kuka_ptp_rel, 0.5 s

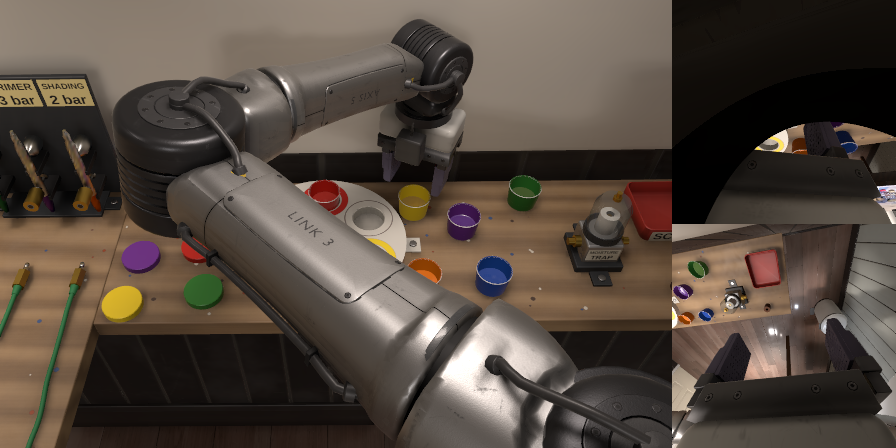R joints 111 37 -86 107 -69 100 -107, 459 -139 310, 0 0 -100, 0 -100 0, 94. L joints 92 48 -102 102 -91 80 -155, 527 256 65, 0 1 -100, -47 -88 0, 56. Torso joints 458. Base. Camera -66 379 637, 66 -2 -75, -4 -100 -1

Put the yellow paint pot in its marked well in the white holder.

L: PTP_REL {A1 -1.34, A2 -0.42, A3 -0.29, A4 -0.34, A5 -1.13, A6 -1.26, A7 -0.06}
